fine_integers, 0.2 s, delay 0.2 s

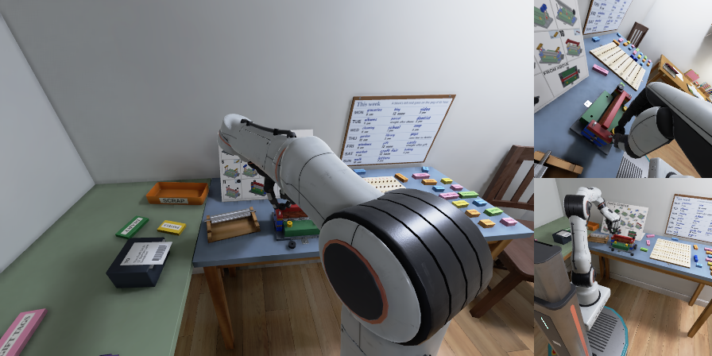R 547 38 136, 0 1 -100, 8 -100 -1, 8, tips 21 46 176, 22 86 178, 9 64 89, -14 61 79, -31 60 72. Base. Camera 30 147 577, 84 -9 -54, -11 -99 0
54746,3849,13634,-31341,-1212,56,786,2149,4586,17634,2197,8576,17841,943,6427,8887,-1398,6087,7943,-3138,5959,7200,0,0,0

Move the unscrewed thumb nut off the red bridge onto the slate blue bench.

51457,-2351,14200,-31332,-716,82,0,2228,5777,17291,2388,7311,17470,936,6429,8876,-1434,6044,7964,-3087,5959,7188,-2,3,-1
